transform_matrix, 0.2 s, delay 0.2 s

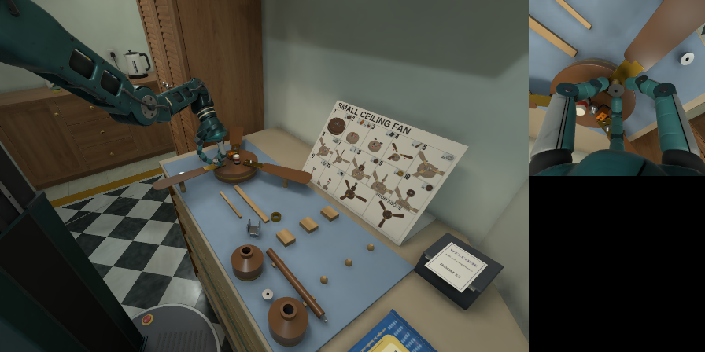R 299 404 92, -1 0 -100, -64 77 1, 29, tips 0 -23 152, 20 11 152, -20 11 152. Base. Camera 441 -378 566, 3 81 -58, 100 -6 -2
matrix: -0.769 -0.640 -0.008 0.299 -0.640 0.769 0.003 0.404 0.004 0.007 -1.000 0.092; gripper: 0.029; thumb: 0.000 -0.023 0.152; index: 0.020 0.011 0.152; middle: -0.020 0.011 0.152
base: 0.000 0.000 0.000

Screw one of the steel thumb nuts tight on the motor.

matrix: -0.014 -1.000 -0.004 0.300 -1.000 0.014 0.005 0.402 -0.005 0.004 -1.000 0.092; gripper: 0.032; thumb: 0.000 -0.025 0.152; index: 0.021 0.012 0.152; middle: -0.020 0.012 0.152
